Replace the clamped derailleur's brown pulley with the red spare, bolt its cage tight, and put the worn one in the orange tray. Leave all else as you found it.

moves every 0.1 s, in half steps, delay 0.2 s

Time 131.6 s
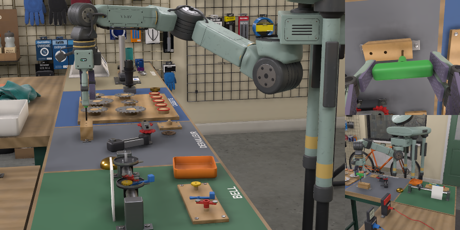C513 R434584670500600500494500600082e510534717

hold
hold
hold
hold
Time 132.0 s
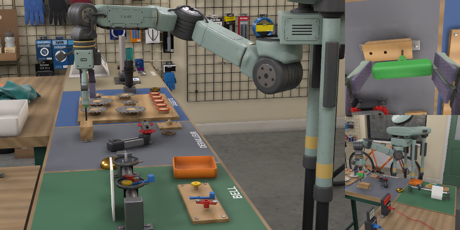C513 R434584670500600500495500600090e510534718

hold
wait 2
R500494500
R500486500
R500476500
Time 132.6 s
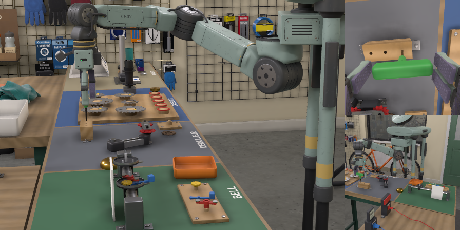C513 R434584670500600500495500600090e510534717

R500468500
R500460498
R504454497500498500470
R522464497500488500500
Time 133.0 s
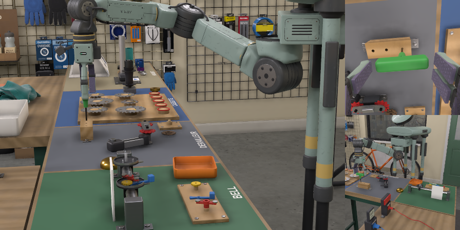C513 R434579670500600500495500600090e511532717

R544478496500476500500
R574488494500460498500
R598494493500446498500
R614498490500440500500
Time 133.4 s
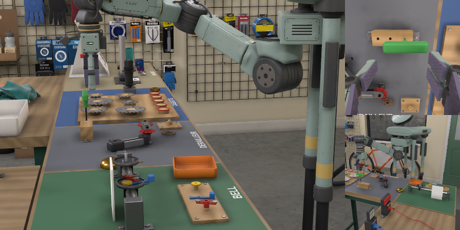C513 R440572669500600500483500599071e513528717

R622500489500440498500
R623500487500438498500
R617500488500440498500
R608506489499440496500
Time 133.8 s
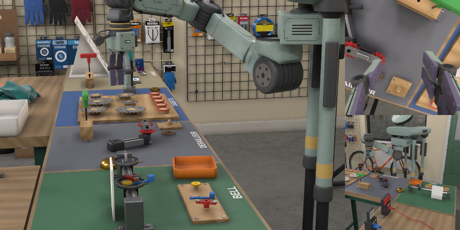C513 R464572667499600501444499583060e525528728

R596512491499440496500
R578526493499440496500
R564540495500440498500
R548558495500438498500e515532520
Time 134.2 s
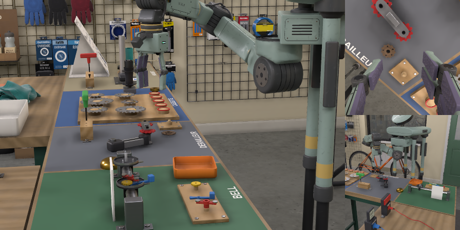C513 R485573665499600501414499551060e534533737

R532568496500440498500e510532517
R518566498500440498500e498546514
R508556499498442498500e495540509
R502538500500452498500e505506505
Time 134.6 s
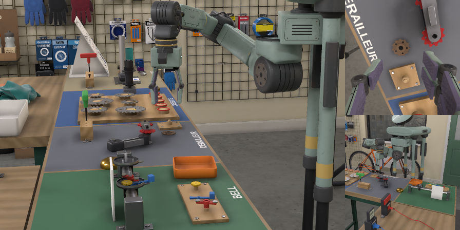C513 R494585664500600501400500510060e537540741

R500524500500466500500e506498503
R500512500500482500500
hold
hold
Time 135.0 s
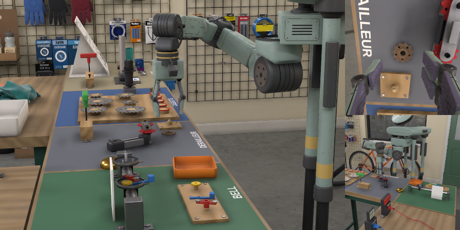C513 R495593664500600500402500479060e537544742

R500498500500500500500
hold
R500502500500500500495
R500516500
R498530500
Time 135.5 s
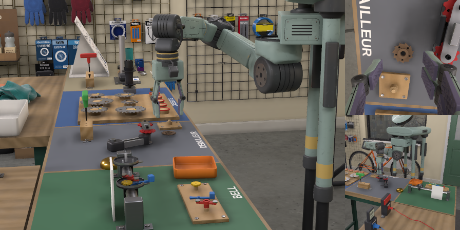C513 R495593664500600500403501477060e537545743

R498540500
R500546500
R500542500
R500534500
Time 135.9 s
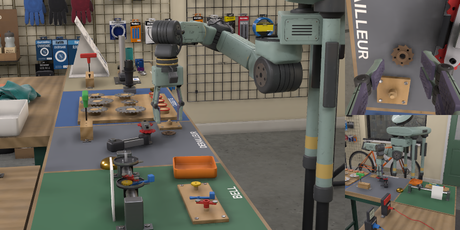C513 R495598664501600500403501477055e537548743

R500524500
R500516500
R500508500
hold
